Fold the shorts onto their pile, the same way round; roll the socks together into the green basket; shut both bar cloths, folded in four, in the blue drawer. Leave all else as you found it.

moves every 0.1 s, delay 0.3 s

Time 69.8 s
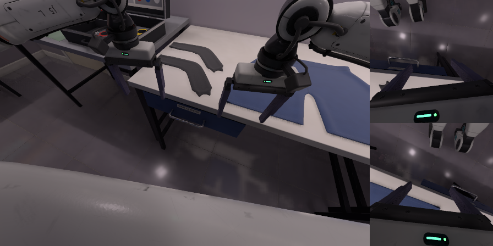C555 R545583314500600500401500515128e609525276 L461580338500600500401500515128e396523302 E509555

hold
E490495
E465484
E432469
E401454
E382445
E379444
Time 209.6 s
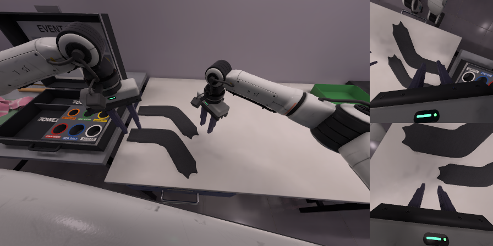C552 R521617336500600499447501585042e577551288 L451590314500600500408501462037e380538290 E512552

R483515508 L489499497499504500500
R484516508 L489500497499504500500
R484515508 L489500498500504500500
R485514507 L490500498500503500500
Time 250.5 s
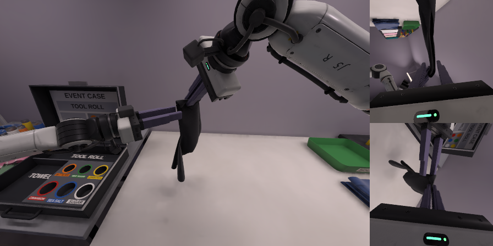C530 R501534346466571562467430563005e585523281 L493542343588500547453500588037e370541271 E512530

R488501494
R488500495
R489499495
R490499495
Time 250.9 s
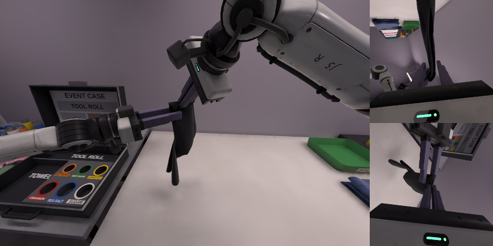C530 R495535342467571562467430563005e581522282 L493542343588500547453500588037e370541271 E512530

R490500495
R490500495
R490500496
R493500497
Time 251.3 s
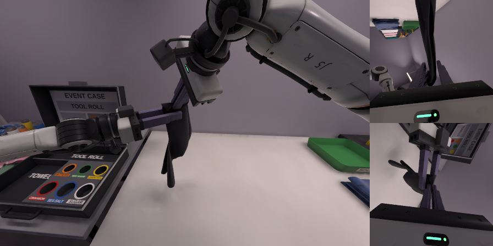C530 R491535340467571562467430563005e579521282 L493542343588500547453500588037e370541271 E512530

R498500499501500500500
hold
hold
hold
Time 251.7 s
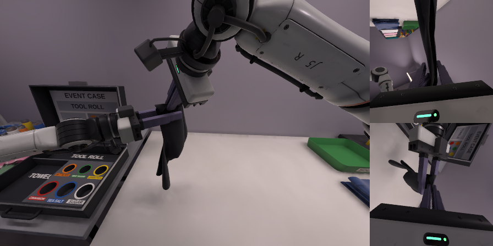C530 R487535339467571562467430563005e576520283 L493542343588500547453500588037e370541271 E512530

hold
hold
hold
hold
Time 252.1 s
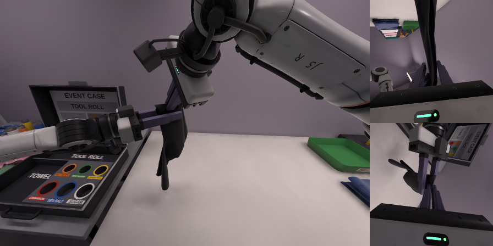C530 R487535338467571562466429562005e576520283 L493542343588500547453500588037e370541271 E512530

L500500500500500500464
hold
hold
hold
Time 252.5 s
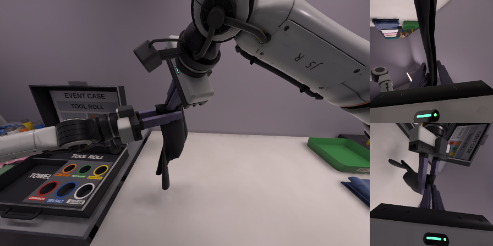C530 R487535339467571562466429562005e576520283 L493542343588500547453500588037e370541271 E512530

hold
hold
hold
hold
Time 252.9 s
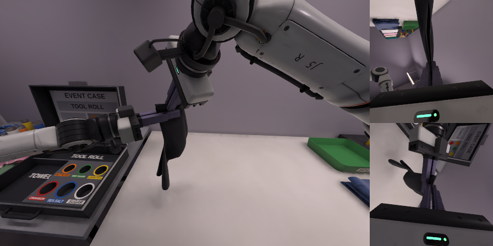C530 R487535339466571562466429562005e576520283 L494542343588500547453500588006e370541271 E512530

hold
hold
hold
hold
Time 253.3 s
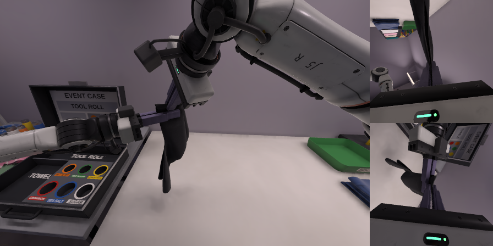C530 R487535339466571562466429562005e576520283 L493542343588500547453500588006e370541271 E512530

hold
hold
hold
hold
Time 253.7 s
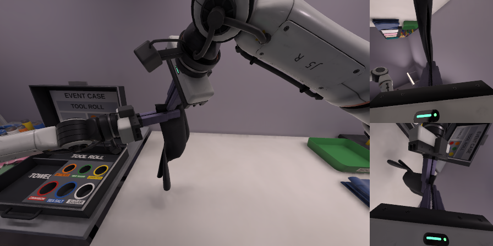C530 R487535339466571562466429562005e576520283 L493542343588500547453500588006e370541271 E512530

hold
hold
R500500500500500500517
R500499500
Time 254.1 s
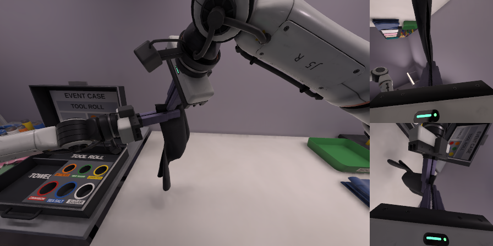C530 R487535339466571562466429562005e576520283 L493542343588500547453500588006e370541271 E512530

R500498500
R500497500
R500497500
hold
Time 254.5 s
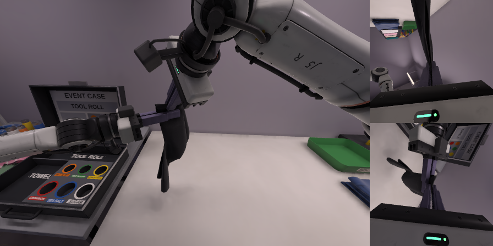C530 R487535339466571562466430562015e576520283 L493542343588500547453500588005e370541271 E512530

R500497499
R502488493
R504479488
R507479486
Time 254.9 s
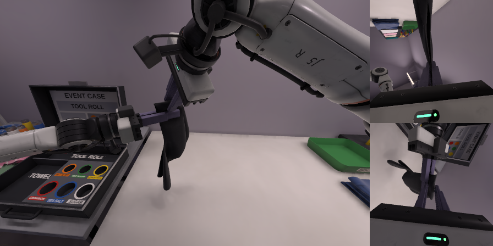C530 R487534339466571562466429562022e576519282 L493542343588500547453500588005e370541271 E512530

R510485487
R514494488
R518501489
R524507489
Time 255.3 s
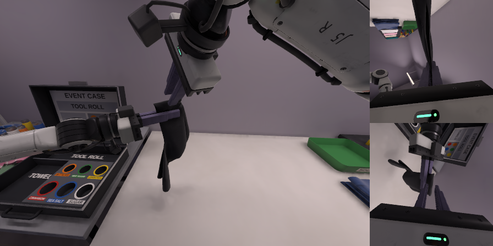C530 R489527334466571562466429562022e577515281 L493542343588500547453500588005e370541271 E512530

R530511489
R533514489
R532517489e529519491
R526518489500500500500
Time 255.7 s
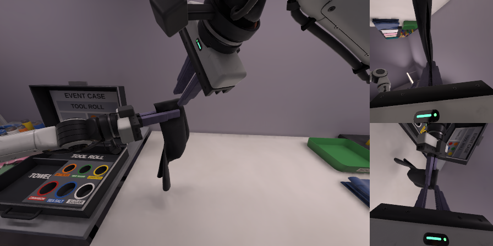C530 R497526329466571562466429562022e584516279 L493542343588500547453500588005e370541271 E512530

R520520490501500500500
R514522491502500501500
R511524492503500502500
R509525493504501502500
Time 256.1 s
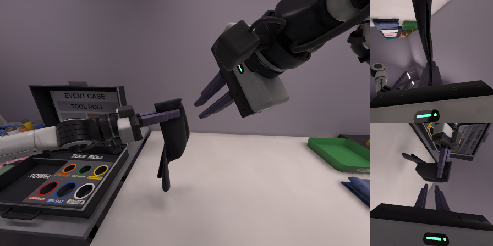C530 R510533324466570563467429562022e597524275 L493542343588500547453500588005e370541271 E512530

R508527493504500502500
R506529494503500502500
R505529495503500502500
R504529495503500502500
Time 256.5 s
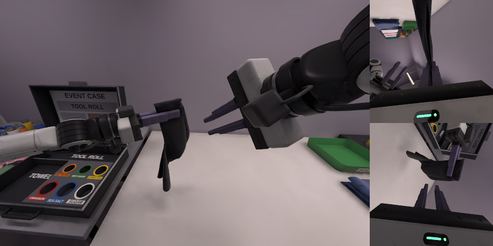C530 R516544321465566567469425558022e606533270 L493542343588500547453500588005e370541271 E512530

R503529495503500502500
R502528496503500502500
R501527496503500501500
R500517498
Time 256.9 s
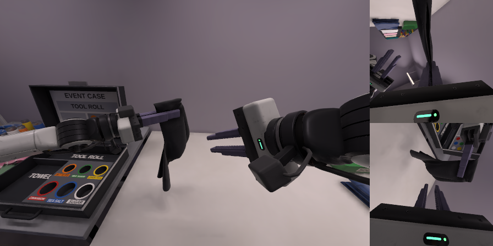C530 R518556318462561570471421554022e613543265 L493542343588500547453500588005e370541271 E512530

hold
hold
hold
L500500500490500494500
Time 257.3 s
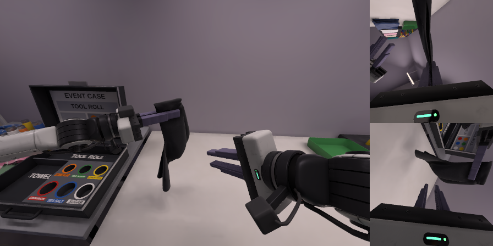C530 R519567317461557572473418550022e616552260 L493542343588500547453500588005e370541271 E512530

L500500500479500489500
L500500500476500487500
L500500500476500487500
L500501500476500487500
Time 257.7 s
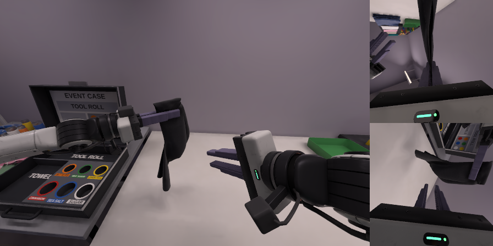C530 R519567317461557572473418551022e616552261 L493542343588500547453512588005e370542271 E512530

L500499500476500487500
L500500500475500487500
L500500500476500487500
L500500500476500487500
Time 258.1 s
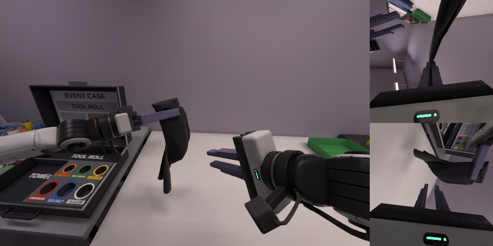C530 R519567317461557572473418551022e616552261 L493542343588500547461556573005e370542271 E512530

L500500500476500487500
L501500499476500487500
L500500499476500487500
Re500500501 L500500500476500487500e500494500
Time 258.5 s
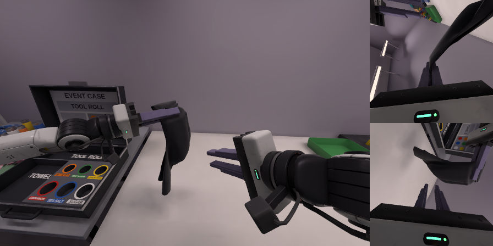C530 R519567317461557572473418551022e616552261 L493542343588500547473582550005e370542271 E512530

L500500500476500487500
L501499500476500488500
L501501500476500488500
L500500500476500487500
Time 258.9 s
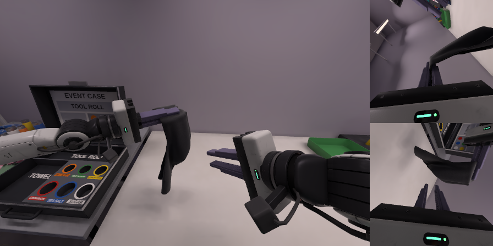C530 R519567317461557572473418551022e616552261 L493542343588500547491598517005e370541271 E512530

L500500500476500487500
L500500500476500487500
L500500500476500487500
L500500500476500487500
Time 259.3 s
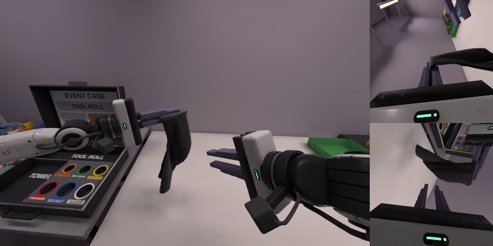C530 R519567317461557572473418551022e616552261 L493542343588500547513596476005e370541271 E512530

L500500500476500487500
L500500500476500487500
L500500500476500487500
L500500500476500487500
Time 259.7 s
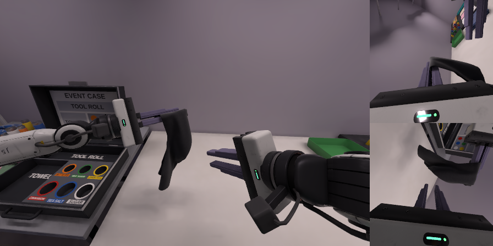C530 R519567317461557572473418551022e616552261 L493542343588500547528580447005e370542271 E512530

L500500500476500487500
L500500500476500487500
L500500500476500488500
L500500500476500488500
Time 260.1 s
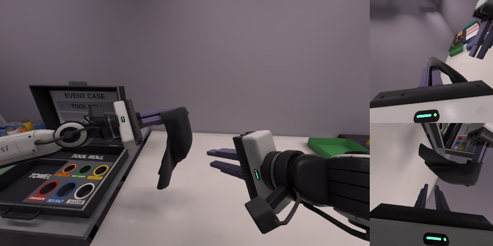C530 R519567317461557572473418551022e616552261 L493542343588500547541548423005e370542271 E512530

L500499500476500487500
L500500500476500487500
L500500500476500487500
L500500500476500487500
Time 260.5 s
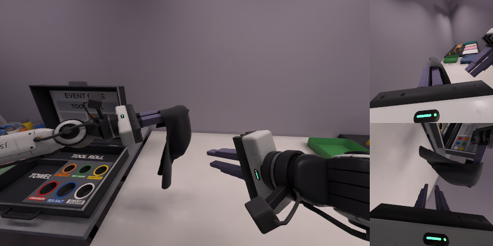C530 R519567317461557572473418551022e616552261 L493542343588500547547503412005e370542271 E512530

L500500500476500487500
L500500500476500487500
L500500500476500487500
L500500500476500488500
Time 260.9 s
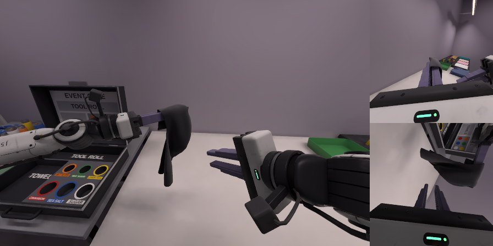C530 R519567317461557572473418551022e616552261 L493542343588500547543462418005e370542271 E512530

L500500500476500488500
L500500500476500487500
L500500500478500488500
L500500500486500493500
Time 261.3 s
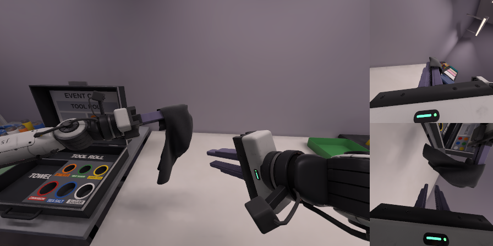C530 R519567317461557572473418551022e616552261 L493542343588500547533428439005e370542271 E512530

L500500500
hold
hold
hold
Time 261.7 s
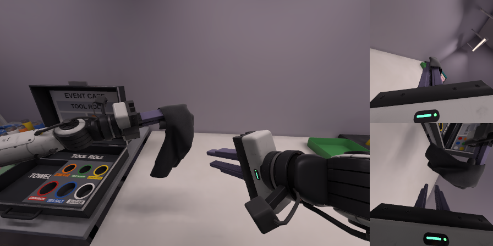C530 R519567317461557572473418551022e616552261 L493542343588500547524413456005e370542271 E512530

hold
hold
hold
hold
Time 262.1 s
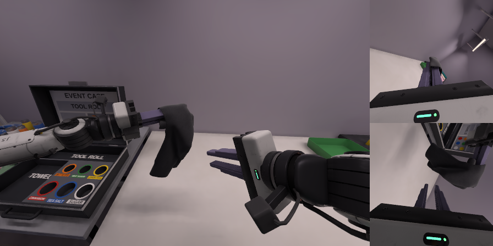C530 R519567317461557572473418551022e616552261 L493542343588500547524414456005e370542271 E512530

hold
hold
hold
hold
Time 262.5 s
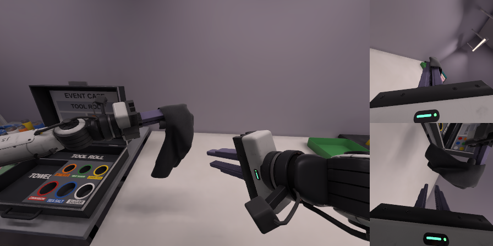C530 R519567317461557572473418551022e616552261 L493542343588500547524414456005e370542271 E512530

hold
hold
hold
hold
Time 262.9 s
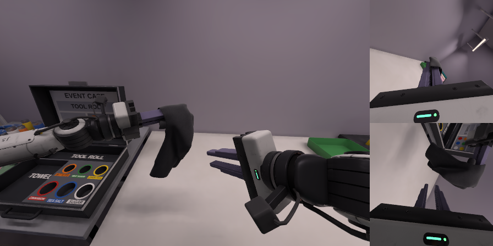C530 R519567317461557572473418551022e616552261 L493542343588500547524414456005e370542271 E512530

hold
hold
hold
hold
hold
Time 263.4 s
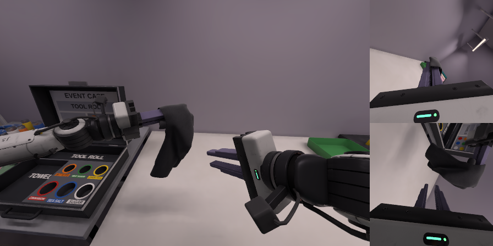C530 R519567317461557572473418551022e616552261 L493542343588500547524414456005e370542271 E512530

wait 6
L500500500489500494500
L500500500479500488500
L500500500476499487500
L500500500476500487500
L500500500476500487500
L500500500476500487500
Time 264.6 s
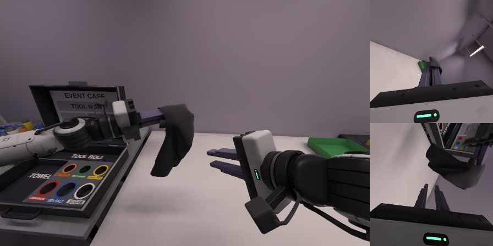C530 R519567317461557572473418551022e616552261 L493542343588500547514404474005e370542271 E512530

L500499500476500487500
L500500500475500487500
L500500500476500488500
L500500500476500488500
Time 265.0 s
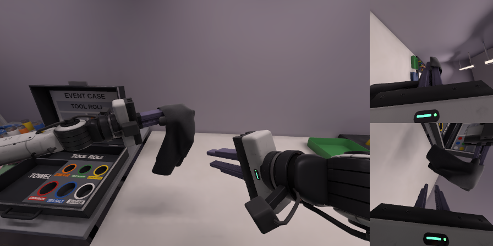C530 R519567317461557572473418551022e616552261 L493542343588500547497400506005e370543271 E512530

L500500500476500487500
L500500500476500487500
L500500500476500487500
L500500500476500487500
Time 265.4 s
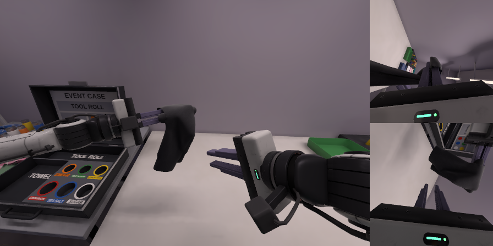C530 R519567317461557572473418551022e616552261 L493542343588500547476414545005e370542271 E512530

L500500500476500487500
L500500500476500487500
L500500500476500487500
L500500500476500487500
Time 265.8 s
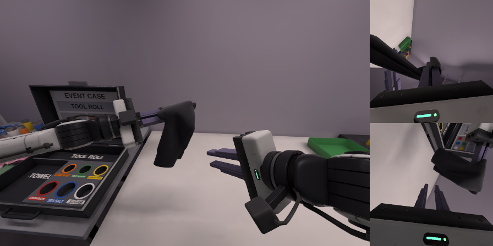C530 R519567317461557572473418551022e616552261 L493542343588500547461443572005e370542271 E512530

L500500500476500487500
L500500499476500487500
L500500499476501487500
L500500500476501488500
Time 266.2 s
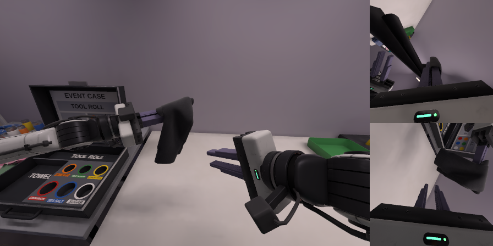C530 R519567317461557572473418551022e616552261 L493542343588500547453481586005e370543271 E512530

L500500501476500488500
L500500500476500487500
L500501500476500487500
L500500500476500487500
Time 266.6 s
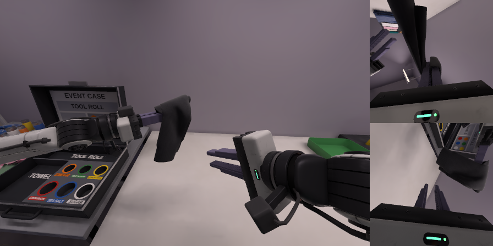C530 R519567317461557572473418551022e616552261 L493542343588500547454517587005e370541271 E512530

L500500500476500487500
L500500500476500487500
L500500500476500487500
L500500500478500488500
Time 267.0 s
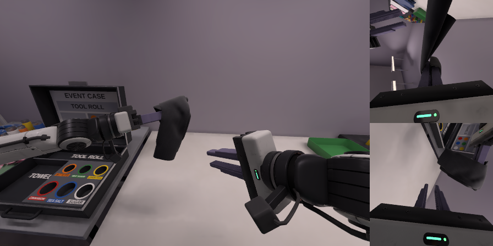C530 R519567317461557572473418551022e616552261 L493542343588500547463560570005e370542271 E512530

L500500500486500493500
hold
hold
hold
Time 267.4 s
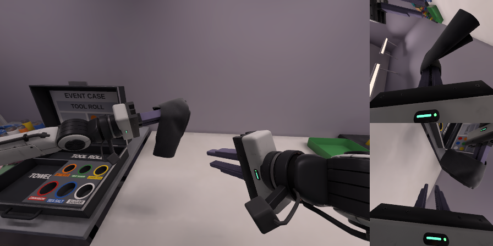C530 R519567317461557572473418551022e616552261 L493542343588500547476586546005e370542271 E512530

hold
hold
hold
hold
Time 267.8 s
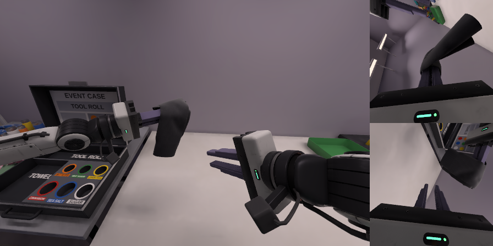C530 R519567317461557572473418551022e616552261 L493542343588500547476586544005e370542271 E512530

L500503500493500496500
L500507500486500492500
L500508500484500491500
L501509500484500492500
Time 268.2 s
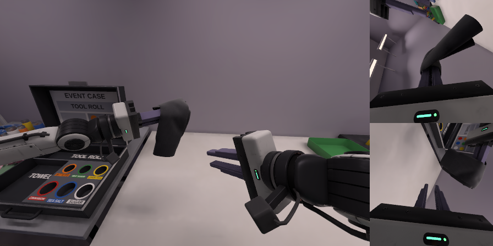C530 R519567317461557572473418551022e616552261 L493542343588500547476586544005e370542271 E512530

L501508499484500492500
L501508499484500491500
L501508500484500491500
L501509500483500492500
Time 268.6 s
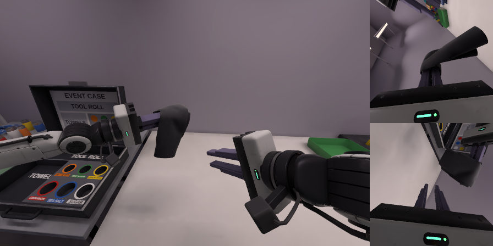C530 R519567317461557572473418551022e616552261 L493545343588500547487596524005e370544271 E512530

L501508499483500492500
L501508499484500491500
L501508500484500491500
L501508500484500492500
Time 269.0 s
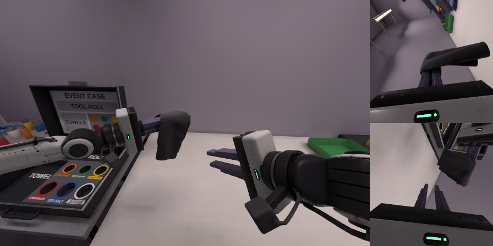C530 R519567317461557572473418551022e616552261 L494550343588500547502600496005e370545272 E512530

L501509499484500492500
L501509499484500491500
L501508499484500491500
L501507500484500491500e500499502
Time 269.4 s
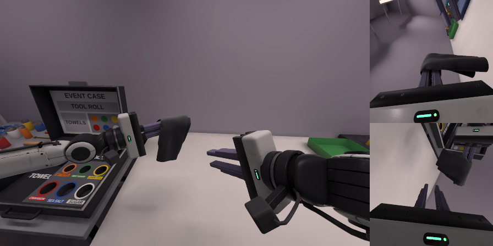C530 R519567317461557572473418551022e616552261 L494553343588500547513596475005e371546272 E512530

L501508499484500492500
L501508499484500492500
L502509499484500491500
L502509500484500491500
